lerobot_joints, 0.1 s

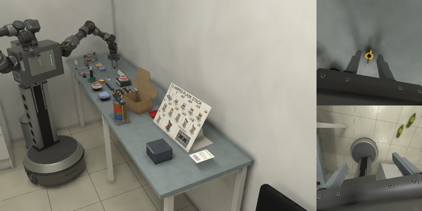R joints 143 30 -89 125 -84 53 -172, 342 -181 351, 0 0 -100, 0 -100 0, 110. L joints 48 120 -93 86 -50 22 -6, 59 786 23, 0 0 -100, 94 34 0, 40. Torso joints 698. Base. Camera 2263 -1038 1039, -59 66 -46, 75 66 -1
{"right_j1.pos": 142.6, "right_j2.pos": 30.5, "right_j3.pos": -88.9, "right_j4.pos": 125.5, "right_j5.pos": -84.1, "right_j6.pos": 52.8, "right_j7.pos": -171.5, "right_grip.pos": 100, "left_j1.pos": 47.7, "left_j2.pos": 119.7, "left_j3.pos": -92.7, "left_j4.pos": 85.7, "left_j5.pos": -50.2, "left_j6.pos": 22.3, "left_j7.pos": -6.2, "left_grip.pos": 36, "t1.pos": 697.5, "forward.pos": 0.0, "left.pos": 0.0, "turn_left.pos": 0.0}

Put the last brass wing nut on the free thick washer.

{"right_j1.pos": 142.6, "right_j2.pos": 30.5, "right_j3.pos": -88.9, "right_j4.pos": 125.5, "right_j5.pos": -84.1, "right_j6.pos": 52.9, "right_j7.pos": -171.5, "right_grip.pos": 100, "left_j1.pos": 48.4, "left_j2.pos": 119.0, "left_j3.pos": -94.4, "left_j4.pos": 85.5, "left_j5.pos": -49.0, "left_j6.pos": 21.6, "left_j7.pos": -5.9, "left_grip.pos": 36, "t1.pos": 697.5, "forward.pos": -0.1, "left.pos": 0.0, "turn_left.pos": 0.0}
